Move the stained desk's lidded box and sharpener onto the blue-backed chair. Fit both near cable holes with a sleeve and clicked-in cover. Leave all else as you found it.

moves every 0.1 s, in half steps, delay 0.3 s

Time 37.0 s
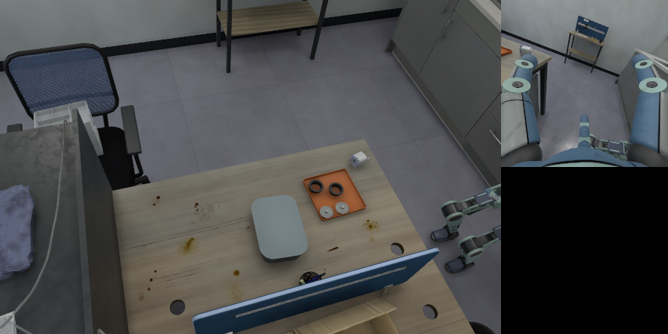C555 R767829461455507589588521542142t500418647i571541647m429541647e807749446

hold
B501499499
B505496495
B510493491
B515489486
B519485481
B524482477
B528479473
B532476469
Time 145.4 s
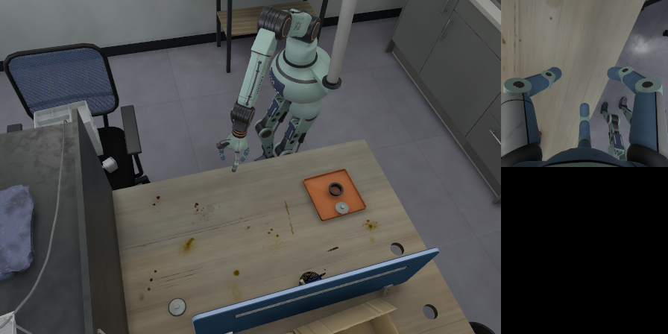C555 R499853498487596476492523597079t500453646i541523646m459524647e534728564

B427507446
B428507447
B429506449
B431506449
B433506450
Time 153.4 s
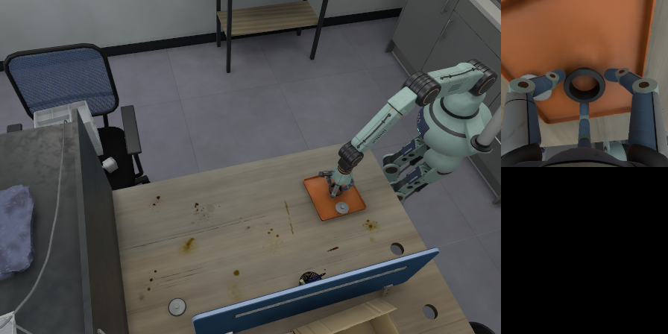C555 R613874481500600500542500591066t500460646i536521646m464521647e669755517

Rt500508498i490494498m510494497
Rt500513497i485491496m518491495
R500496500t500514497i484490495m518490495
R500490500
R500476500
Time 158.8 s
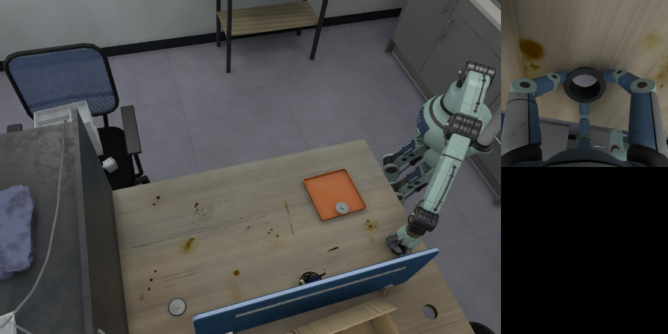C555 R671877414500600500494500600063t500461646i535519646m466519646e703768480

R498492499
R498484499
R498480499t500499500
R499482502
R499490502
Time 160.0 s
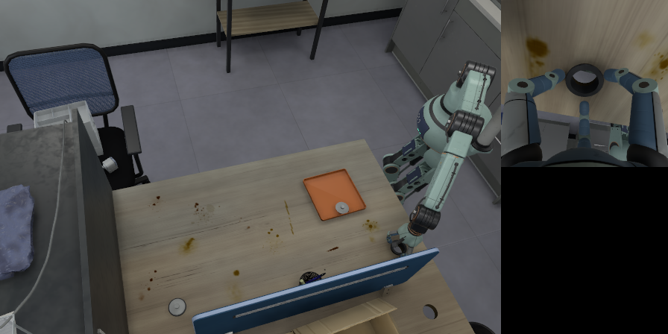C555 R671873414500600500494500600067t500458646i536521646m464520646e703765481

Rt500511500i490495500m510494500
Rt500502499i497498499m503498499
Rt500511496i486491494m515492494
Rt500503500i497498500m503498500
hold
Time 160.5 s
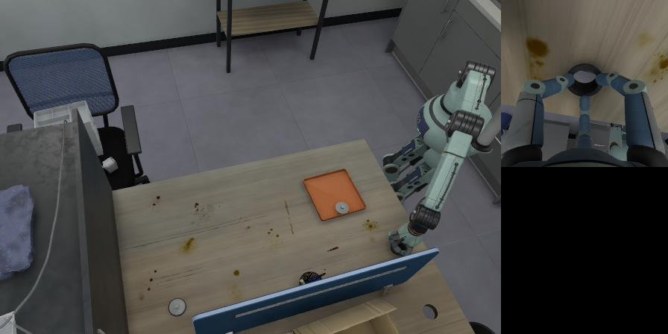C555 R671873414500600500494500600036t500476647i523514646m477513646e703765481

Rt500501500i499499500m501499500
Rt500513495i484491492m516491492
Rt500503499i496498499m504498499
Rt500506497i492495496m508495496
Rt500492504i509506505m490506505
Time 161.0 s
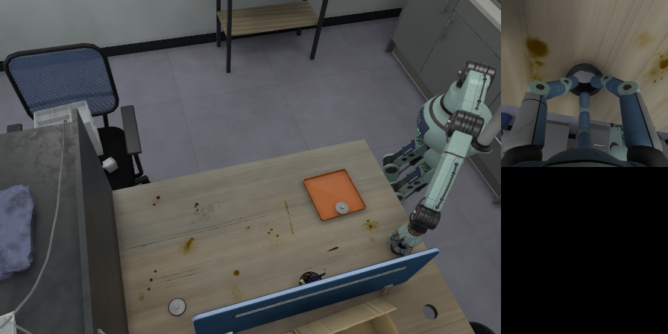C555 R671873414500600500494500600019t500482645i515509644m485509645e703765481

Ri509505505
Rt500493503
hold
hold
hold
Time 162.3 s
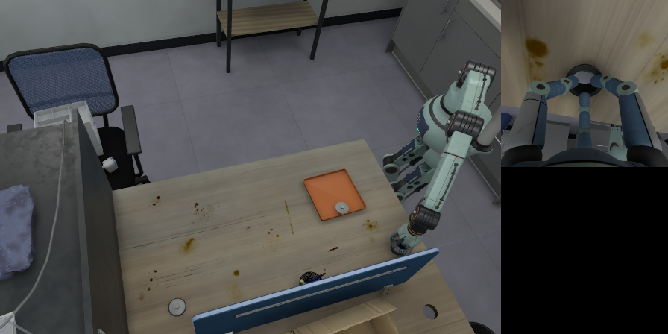C555 R671875414500600500494500600024t500480646i517510647m483510646e703766480

R500534500
R500534500i501501500
R502538501t500496502m497501502
R502540501t500493503i507504503m494503504
R500538503t500491504i510505505m492505505
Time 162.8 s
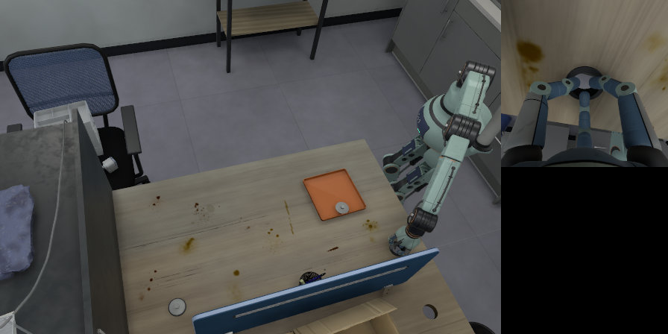C555 R671879414500600500494500600015t500485644i513508645m486508645e703770480

Rt500488505i514506506m489507506
Rt500487505i516506507m487508506
Rt500485506i518507508m486510506
Rt500483506i520508508m484511506
Rt500482507i522509509m482512507
Rt500480507i524510509m481513507
R503526502t500476507i529512509m477515507
R503512502t500474507i531513508m475516507
R500486503t500473507i532515508m474517507
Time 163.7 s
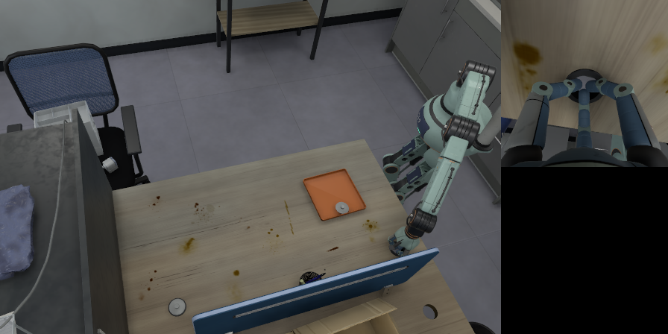C555 R671881414499600499494501600006t500487643i508506642m490505643e703772480

R496456502500496500500t500474506i532515507m474518506
R487438508499490502500t500476504i529515505m476517505
R476436520498484503500t500499500i503503500m498502500
R465452532498476506500t500515497i484494497m513492497
R455470539500470507500t500517497i480491497m516490497
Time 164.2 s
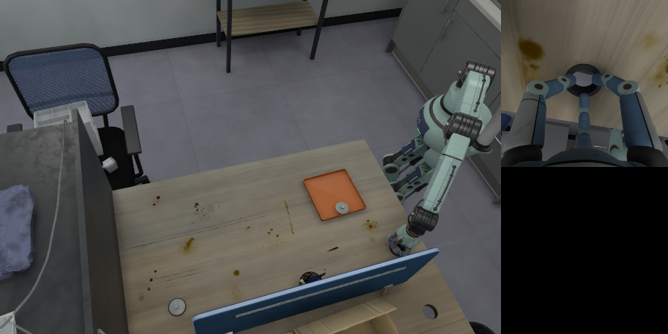C555 R671875415499600500493500600048t500468650i529514650m473516649e703766481

R453486542499466509500t500511497i486494496m511492497
R452494544496466509500i493497498
R452500544496466509500
R453506545499466509500i499499500
R453504545499464509500
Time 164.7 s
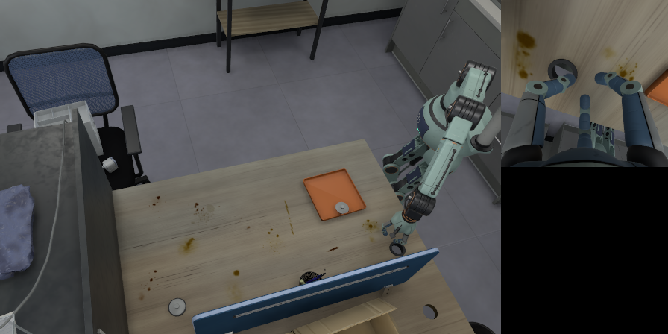C555 R659864424493600497467501594031t500477647i521512647m480512647e698749488

R452498547496466509500
R452490547497466510500
R454482548497466510500
R454478548499466512500
R454474548499466512500
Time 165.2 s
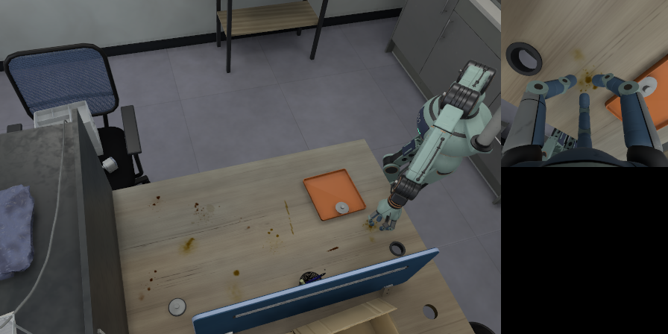C555 R647864436487599491440500580029t500478647i519511647m481511646e692745494

R454476548500466510500
R453480552501468513500
R456488552501470513500
R458492549501470513500
R468498538502476511500
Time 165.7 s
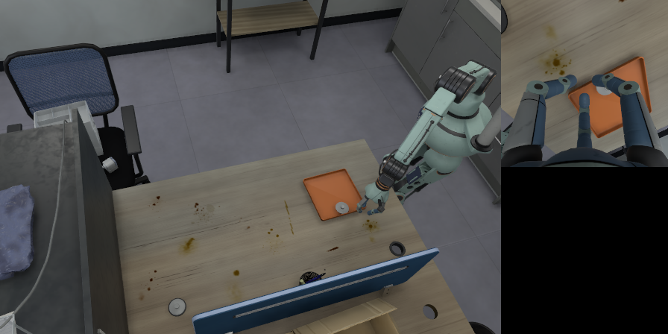C555 R634858449481597484418493557029t500478647i519511647m481511646e687736504

R480500525503484507500
R489500512502492504500
R494500505
R498500503500500500500
hold
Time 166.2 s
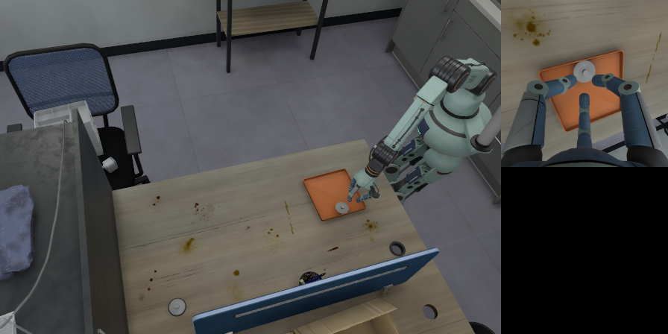C555 R624856460475595480408483535029t500478647i519511647m481511646e683733512

hold
R500502500
R497508498503500495500
R491516496508500489500
R484526491514500483500
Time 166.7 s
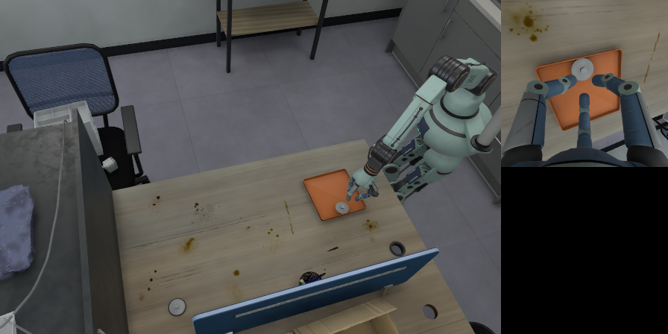C555 R623856461475595480408483534029t500478647i519511647m481511646e682732513

R480534491519498477500
R480538491520498475500
R481538492518500478500
R489534495512500484500
R495532497506500492500
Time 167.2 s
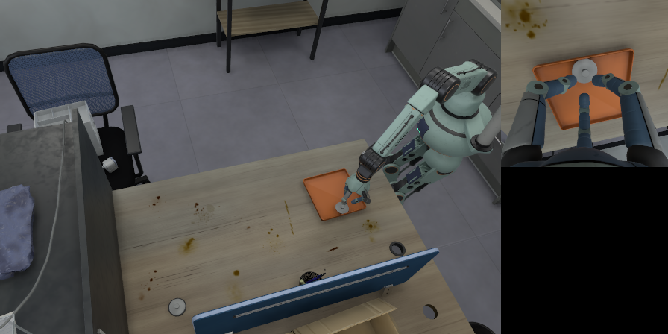C555 R620863460490599492406493532029t500478647i519511647m481511646e678743509

R497532498502500497500
R498530499
R500524500
R500516500
R500508500
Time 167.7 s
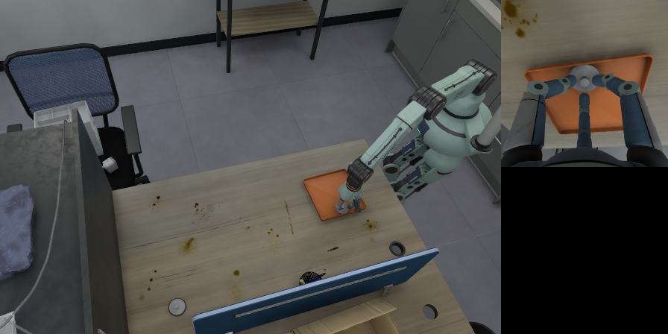C555 R618873459501600500405501532029t500478647i519511647m481511646e674763506

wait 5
Ri501501500
Rm500500501
Rt500505500i496498500m504498500
hold
Rt500505500m504498500
Rt500505500i496498500m504498500
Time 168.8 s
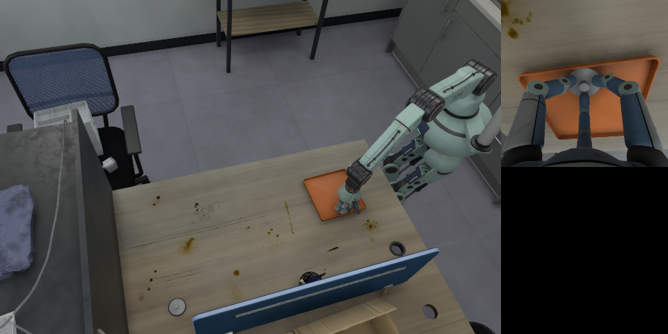C555 R618875459500600500405500532028t500478647i519511646m481511646e674765505

Rt500505500i496498500m504498500
Rt500503500i496498500m504498500
Rt500501500i500499500m500499500
Rt500504497i495497497m505497497
Rt500508496i491495495m509494495
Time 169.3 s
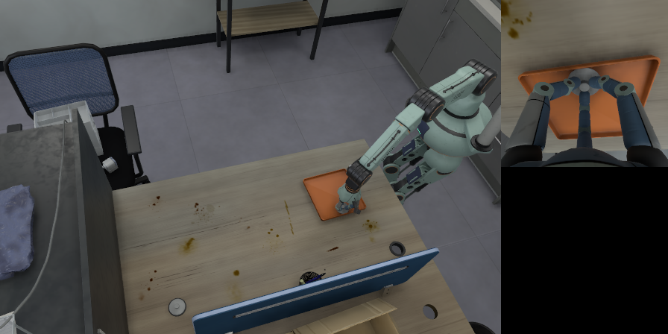C555 R618875459500600500405500532015t500485647i513508647m486508647e674765505

Rt500511495i488493493m512493493
R500500500
R500494500t500509496
R500484500
R500468500
R501456498
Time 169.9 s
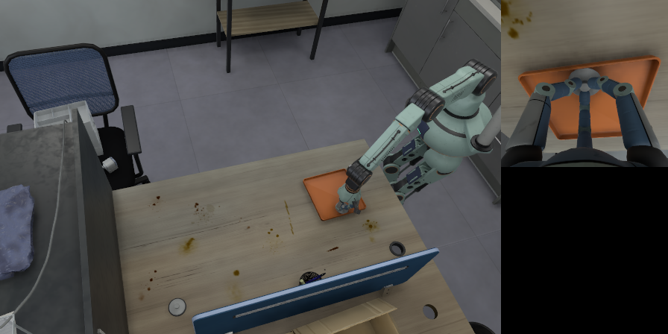C555 R618874459500600500405500532012t500487646i512507646m487508646e674764505

R510448493500498500500
R525448486502496501500
R543450474503492500500
R563458464501488498500
R577474454500486500500
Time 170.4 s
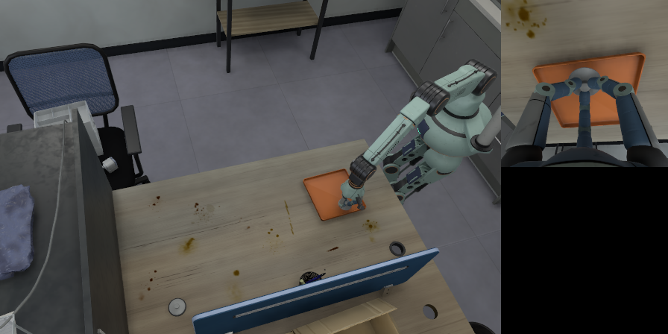C555 R621863457500600500405500530012t500487646i512507646m487508646e677754506

R584490451500484500500
R587504449501484498500
R589512448501484498500
R589512448498482499500
R590510449498482499500
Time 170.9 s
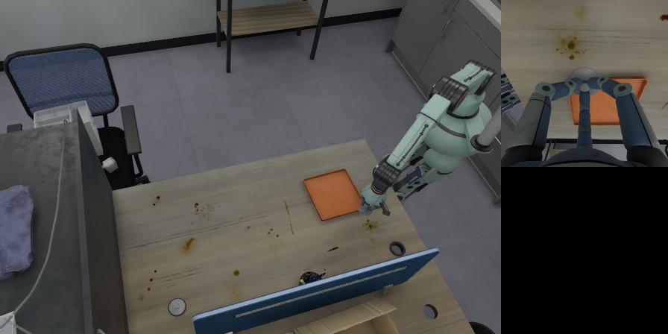C555 R639857447500600501402500519012t500487646i512507646m487508646e685745501

R589510450498484499500
R587514454500486500500
R582522457500486500500
R573526463500488500500
R552522475498492499500
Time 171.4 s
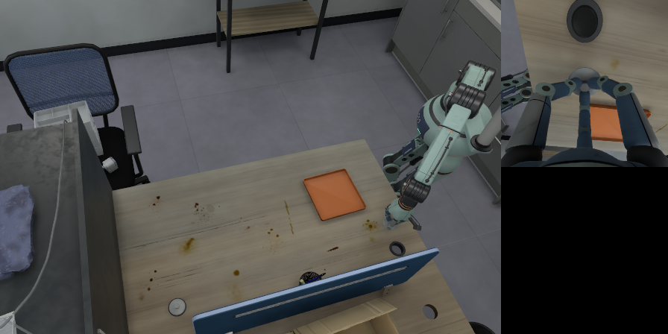C555 R666861431500600500400500502012t500487646i512507646m487508646e699743490

R530512485498494499500
R515506493
hold
R500502500
hold
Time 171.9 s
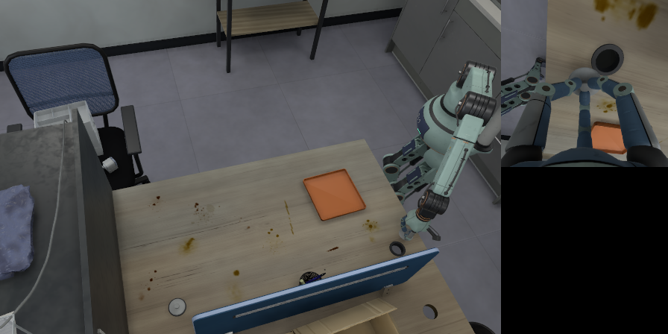C555 R678865425500600500400500494012t500487646i512507646m487508646e705746485

R500500500
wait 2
R494506491
R486512478
R477522467
R473528459
R475530463
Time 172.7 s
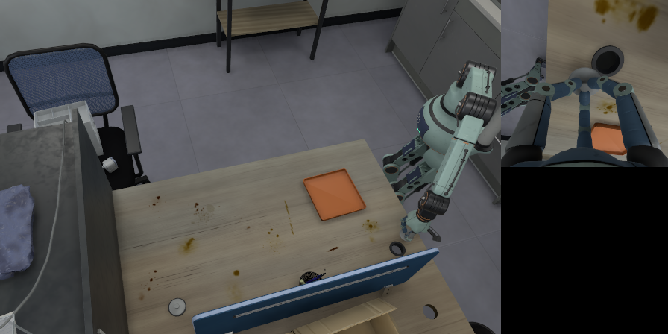C555 R678866424500600500400500494012t500487646i512507646m487508646e705747485

R481528472
R490524483
R497522493
R500522500
R500524500
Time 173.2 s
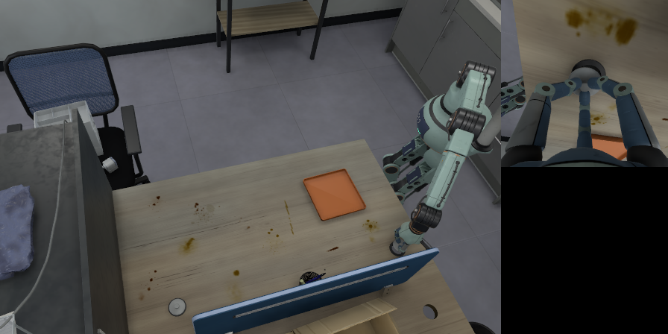C555 R671873414500600500400500494012t500487646i512507646m487508646e703766480

R500526500
R500534500
R501540498
R503544500
hold
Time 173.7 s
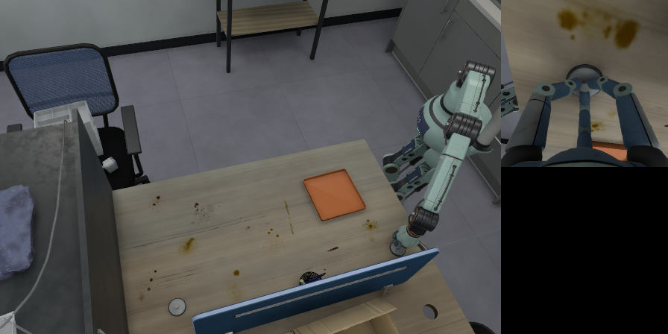C555 R671877414500600499400500494012t500487646i512508645m487508645e703769480

R500544500
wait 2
R500536500
R500528500
R500516500
R500506500
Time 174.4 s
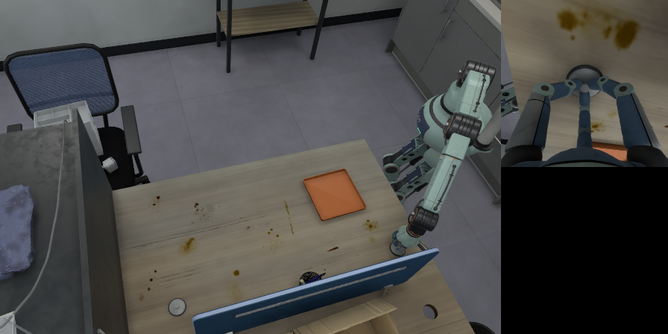C555 R671877414500600499400500494012t500487645i512508645m487508645e703769480

R500498500
R500492500
R501490498
hold
hold
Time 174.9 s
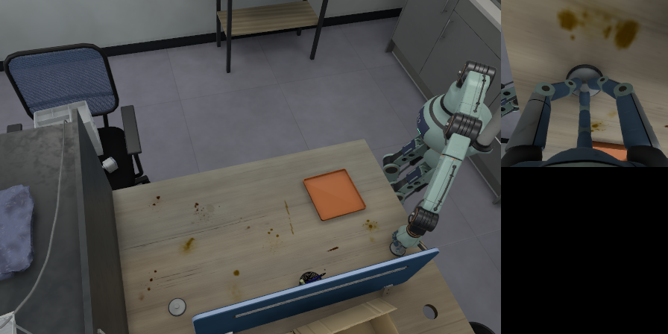C555 R671876414500600500400500494013t500487646i512508645m487508646e703767480

hold
hold
R502514501
R502526501
R500520500
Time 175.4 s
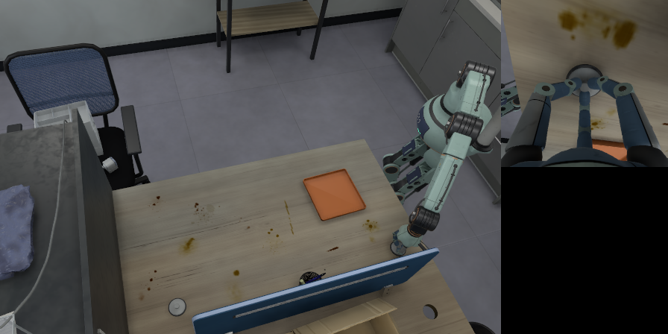C555 R671875414500600500400500494012t500486646i512507646m487508645e703767480

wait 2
Rt500504498i495496497m506496497
Rt500500501i499500500m501500500
Rt500498500i502501500m498501500
Rt500495500i504502500m496502500
Rt500486501i510505501m490505501
Rt500473501i524512501m477513501
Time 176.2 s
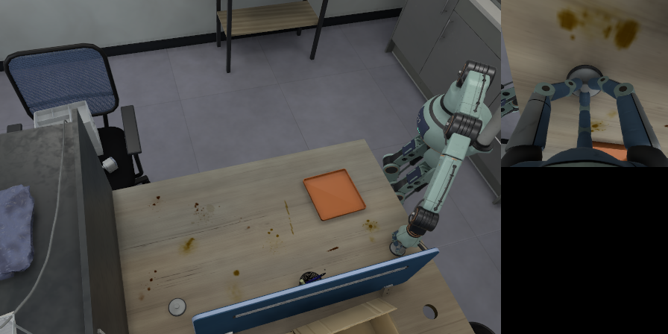C555 R671877414500600500400500494013t500487645i512509645m486509645e703768480

Rt500468502i527514502m474515502
Rt500471501i527514501m474515501
Rt500490501i522512502m478512502
Rt500505501i502501501m480511503
Rt500509501i492496501m494503502
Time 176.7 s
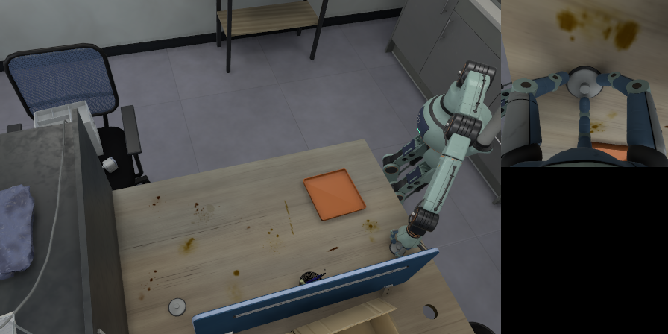C555 R671877414500600500400500494063t500456646i535520645m471517643e703769480

Ri489495501m508496501
Ri490495500m512493501
Ri492496500m512493500
Ri494497500m511494500
Ri499500500m509495500
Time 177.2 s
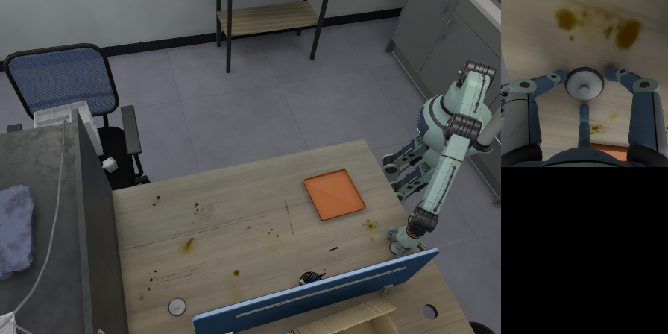C555 R671878414500600500400500494070t500461646i536520646m458524646e703769480

R503500500m507496500
R503492500
R500478500
R500460500i501500500
R503446507496500502500m498501500
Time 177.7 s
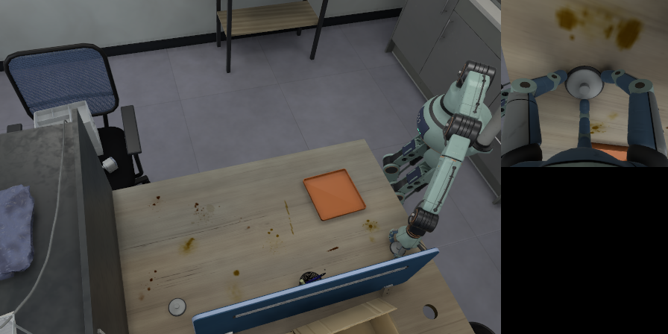C555 R671878414500600500400500494059t500462646i532519647m468519647e703769480

R508440516491500506500m496502500
R513434526484500508500
R519432538477500511500
R522434545474500513500
R522440545474500513500
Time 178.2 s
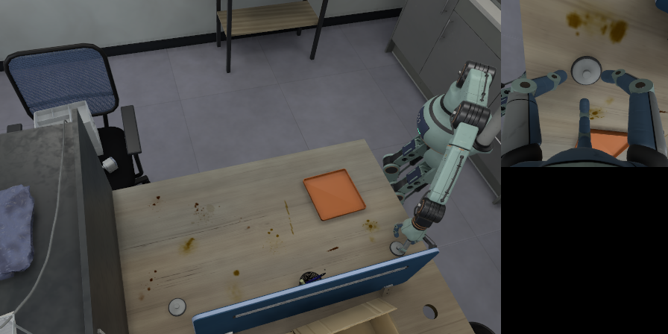C555 R672865416497600495400496494058t500462646i532519646m469518647e704755483

R519452538477500511500
R513470526485500507500
R507484515492500504500
hold
R502498501
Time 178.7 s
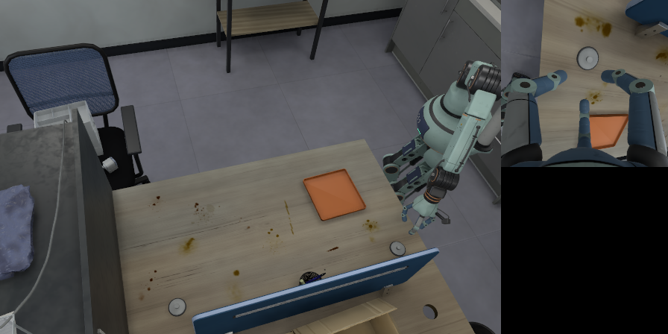C555 R678849426486595472401484496059t500462646i532519646m468519647e709726495

hold
hold
hold
hold
hold
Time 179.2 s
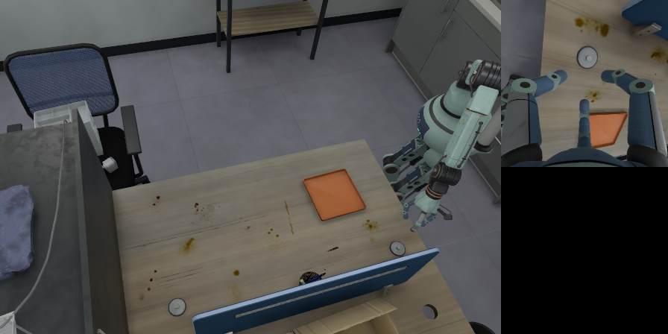C555 R678847427484594470402483497059t500462646i532519646m468519647e710722498

hold
hold
hold
hold
hold
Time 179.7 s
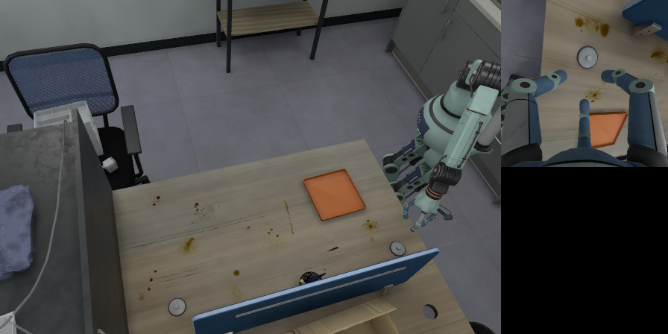C555 R678848427484594470402483497059t500462646i532519646m468519647e710722498

hold
hold
hold
hold
hold
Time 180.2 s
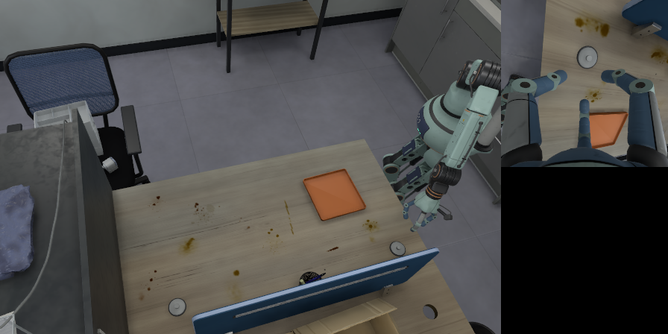C555 R678848427484594470402483497059t500462646i532519646m468519647e710722498

done
